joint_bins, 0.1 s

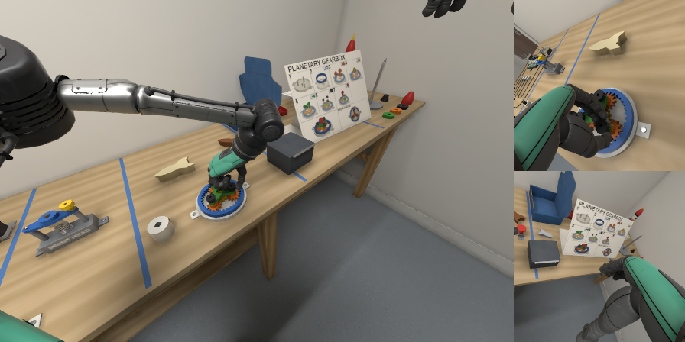R joints 136 42 -72 92 -90 100 -137, 521 -141 387, 0 1 -100, 99 16 1, 96, tips 15 -12 123, 21 106 124, 4 106 125, -13 107 122, -28 104 102. L joints 130 32 -119 104 94 -107 159, 499 194 56, 0 1 -100, 9 -100 -1, 21, tips 15 -28 124, 24 -64 125, 7 -65 125, -10 -40 66, -22 -40 59. Torso joints 143. Base. Camera 204 24 386, 72 23 -66, 25 -97 -7

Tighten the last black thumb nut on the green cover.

128 128 128 128 128 128 128 255 128 128 128 128 128 128 128 128 128 128 128 128 128 128 128 129 130 128 134 122 130 121 28 128 121 126 127 132 127 127 128 127 128 128 127 128 128 128 128 128 128 128
